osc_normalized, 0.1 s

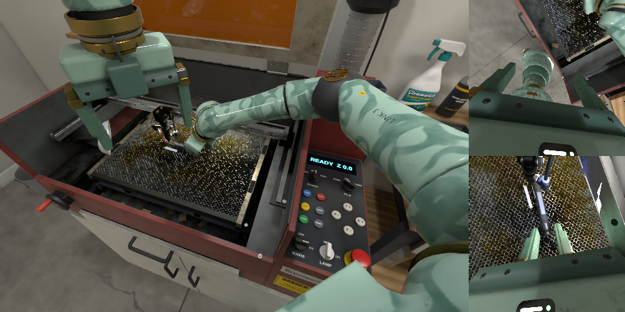R 653 -131 900, 53 20 -82, 60 -78 20, 29. L 411 -25 1192, 0 0 -100, 0 -100 0, 110. Camera 131 -35 1395, 62 -30 -73, -43 -90 0

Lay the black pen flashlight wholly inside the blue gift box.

[0.023, 0.005, -0.032, -0.003, -0.004, -0.004, 0.47, 0.000, 0.000, 0.000, 0.000, 0.000, 0.000, -1.00]
